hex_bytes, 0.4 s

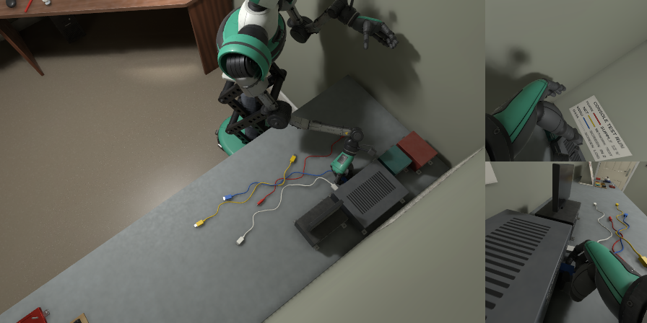R 367 1445 491, 24 87 -42, -83 -4 -56, 5, tips 15 33 106, 18 61 109, 6 45 62, -11 43 56, -22 42 51. L 450 1028 880, 20 12 -97, -97 -11 -22, 96, tips 15 12 123, 21 -106 124, 4 -106 125, -13 -107 122, -28 -104 102. Base. Camera 1465, -5 92 38, 100 6 0

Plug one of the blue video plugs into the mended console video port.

7A18387EA800800800FFF8008008008008008008008008008008008008008008008008008008008008000008008008008008008008008008008008008008008008008047FF802
